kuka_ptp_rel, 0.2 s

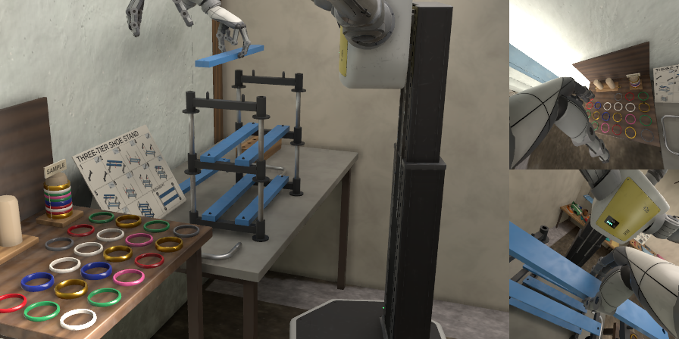R joints 100 58 -99 98 -38 85 66, 465 -129 530, 0 0 -100, -95 31 1, 39, tips 14 22 134, 26 77 136, 7 78 135, -11 47 60. L joints 89 94 -64 93 -90 86 -141, 573 435 667, -14 -5 -99, -94 -31 14, 104, tips 9 10 133, 25 -112 135, 6 -113 135, -11 -113 131. Torso joints 827. Base. Camera 266 1934 809, 6 -95 -31, -100 -6 0

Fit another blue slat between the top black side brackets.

R: PTP_REL {A1 -1.55, A2 -1.59, A3 -1.87, A4 -0.16, A5 -1.64, A6 -1.62, A7 -2.69}
R: GRIP(24.4)
L: PTP_REL {A1 -0.05, A2 0.01, A3 -0.02, A4 0.05, A5 -0.01, A6 -0.07, A7 0.03}
